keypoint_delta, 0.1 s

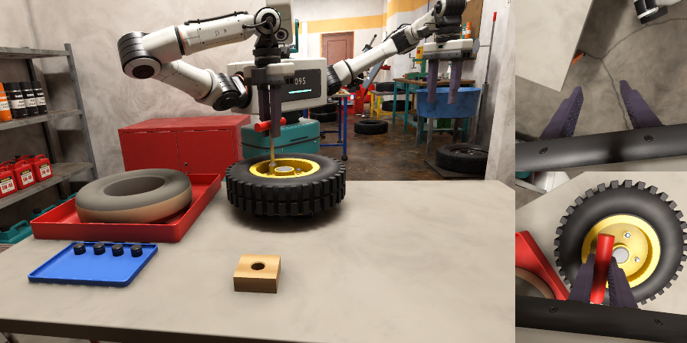R 26 154 850, 0 100 0, 73 0 -68, 21. L 553 119 1037, 0 100 0, -38 0 92, 62. Base. Camera 1197, -2 29 96, 100 6 0

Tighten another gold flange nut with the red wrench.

R500495500517499488483499512 L500500500500500500500500500 B500500500
